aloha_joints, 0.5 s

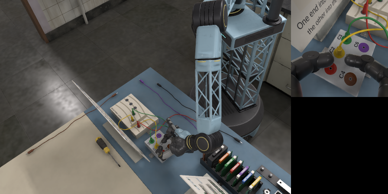R joints -47 67 13 74 112 -73 52, 679 495 76, 55 -56 -62, -72 -69 -2, 17, tips 0 -22 158, 30 122 160, 0 19 160, -30 124 157. Torso joints 577. Base. Camera 817 1086 1157, -12 -63 -77, -93 34 -13
[-0.815, 1.171, 0.225, 1.300, 1.949, -1.282, 0.910, 0.11, 0.000, -0.022, 0.158, 0.030, 0.122, 0.160, 0.000, 0.019, 0.160, -0.030, 0.124, 0.157, 0.577, 0.000, 0.000, 0.000]

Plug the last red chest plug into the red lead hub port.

[-0.787, 1.017, 0.288, 1.478, 1.976, -1.158, 1.086, 0.11, 0.000, -0.022, 0.158, 0.030, 0.125, 0.157, 0.000, 0.019, 0.160, -0.030, 0.124, 0.157, 0.577, 0.000, 0.000, 0.000]
